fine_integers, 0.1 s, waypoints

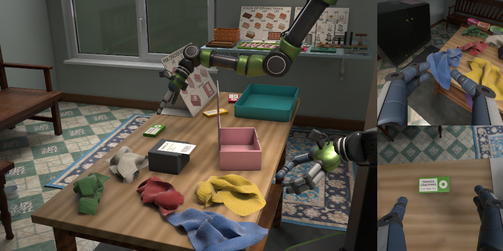R 569 -547 896, 35 -29 -89, -64 -77 -1, 126, tips 0 -75 145, 12 73 146, -12 74 146. L 539 266 947, 84 -22 -50, -26 -97 0, 40, tips 0 29 146, 12 -28 146, -12 -28 147. Base. Camera 1105 1034 1466, -35 -86 -37, -92 38 -2
56877,-54679,89556,27419,-9892,6596,12610,0,-7478,14544,1152,7344,14646,-1152,7355,14628,53893,26640,94657,25945,-3424,14945,3965,0,2904,14551,1151,-2750,14630,-1151,-2791,14654,0,0,0

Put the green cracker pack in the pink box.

58404,-54933,87725,27439,-9856,6558,12610,0,-7419,14529,1151,7347,14631,-1151,7347,14635,53765,26489,94867,25982,-3447,14911,3921,0,2835,14555,1152,-2759,14586,-1152,-2739,14611,5,-61,6
